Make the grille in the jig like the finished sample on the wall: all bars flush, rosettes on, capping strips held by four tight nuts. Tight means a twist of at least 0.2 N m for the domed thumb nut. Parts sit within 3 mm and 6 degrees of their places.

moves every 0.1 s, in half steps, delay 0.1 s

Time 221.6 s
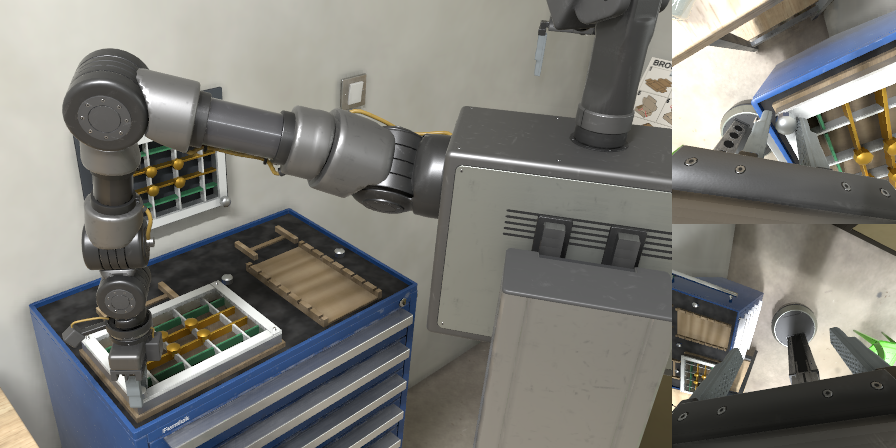C529 R608590552500600500596500473110e638527495 L422703464498600501485499599031e430571455

L502500500500382498500e503506466
L500500500500382498500
L500500500502382498500
L500500500502382500500
L500500500502382500500
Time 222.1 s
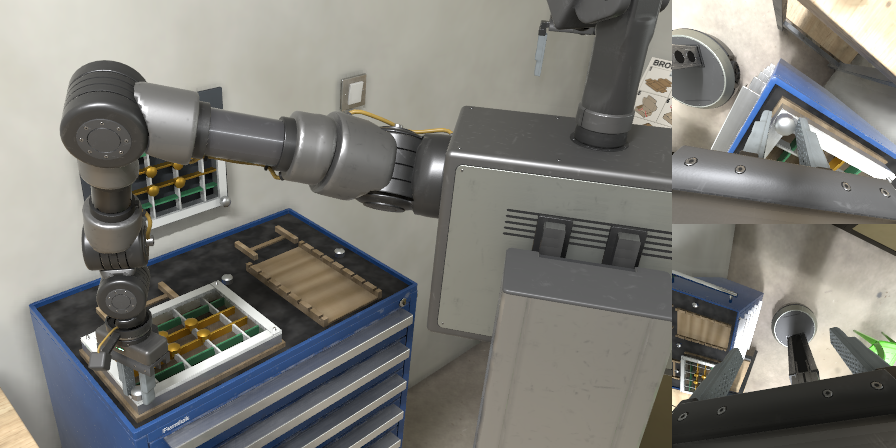C529 R608590552500600500596500473110e639527495 L422703464499600501408499540031e431573447

L500498500502382498500
L500498500502382498500
L502500500502382498500e505516466
L502500500500382498500
L500500500500382498500
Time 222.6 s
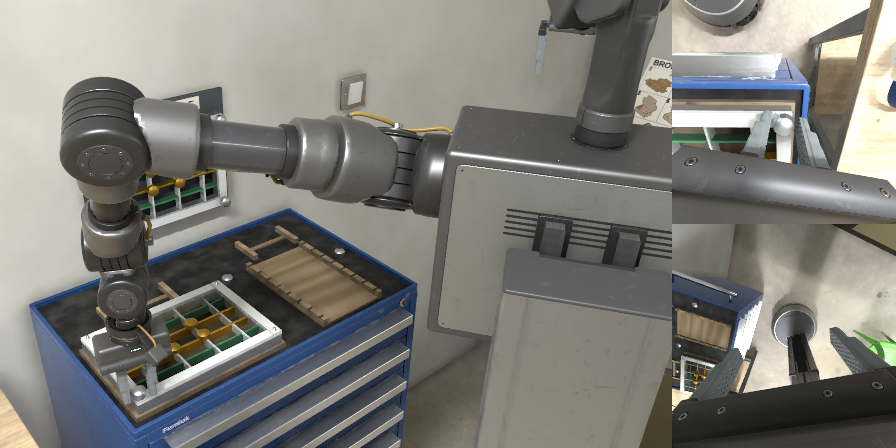C529 R608590552500600500596500473110e639527495 L422703464499600501417500444031e432576439

L500500500500408500500
L500500500502454500500
hold
hold
L500498500500500500469
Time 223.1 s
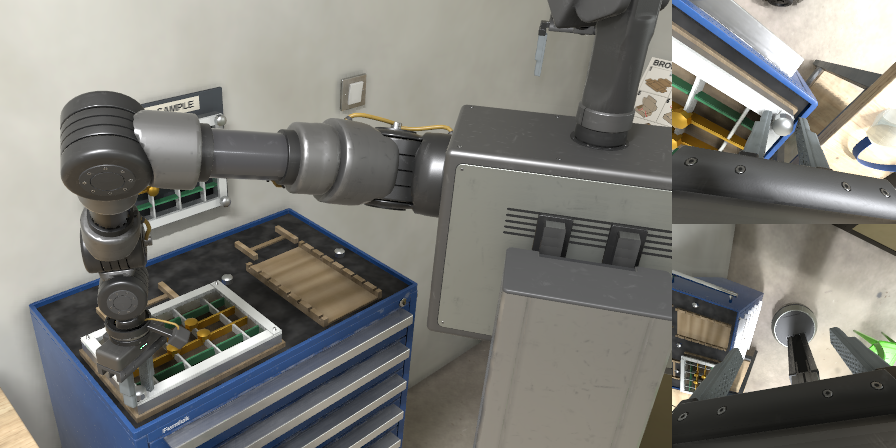C529 R608590552500600500596500473110e639527495 L422703464499600502456501410031e433578435

hold
hold
L500500498
hold
L500500498498528502500
L500500498498572502500
